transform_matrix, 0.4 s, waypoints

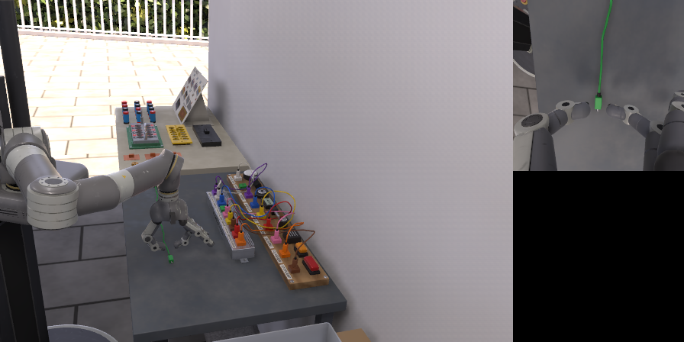R 450 91 43, 1 0 -100, 85 53 1, 24, tips 0 -25 158, 30 124 158, 0 23 160, -30 125 157. Base. Camera 910 -1108 863, -15 91 -39, 98 19 6
matrix: -0.533 0.846 0.006 0.450 0.846 0.533 0.003 0.091 0.000 0.007 -1.000 0.043; gripper: 0.024; thumb: 0.000 -0.025 0.158; index: 0.030 0.124 0.158; middle: 0.000 0.023 0.160; ring: -0.030 0.125 0.157
base: 0.000 0.000 0.000

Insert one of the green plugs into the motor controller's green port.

matrix: -0.510 0.860 0.000 0.452 0.860 0.510 0.002 0.091 0.002 0.001 -1.000 0.001; thumb: 0.000 -0.025 0.157; index: 0.030 0.125 0.157; middle: 0.000 0.023 0.161; ring: -0.030 0.126 0.156
